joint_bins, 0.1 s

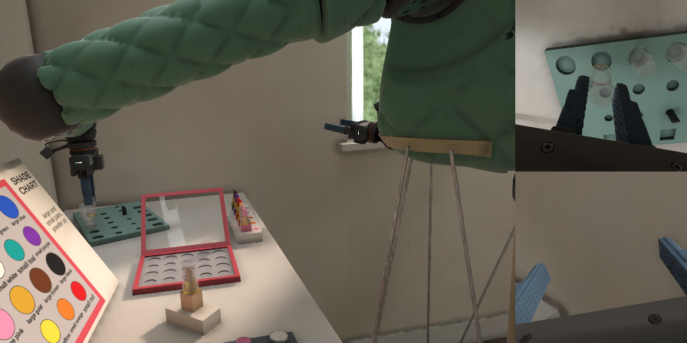R joints -25 88 -31 136 -72 -74 129, 510 -449 1004, 99 -2 17, -2 -100 1, 110. L joints 67 42 -77 84 73 -85 86, 871 280 884, 0 0 -100, 71 -70 0, 25. Torso joints 766. Base. Camera -110 883 1155, 57 -79 -20, -82 -58 -5

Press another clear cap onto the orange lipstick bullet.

128 128 128 128 128 128 128 255 128 128 128 128 128 128 128 39 128 128 128 128
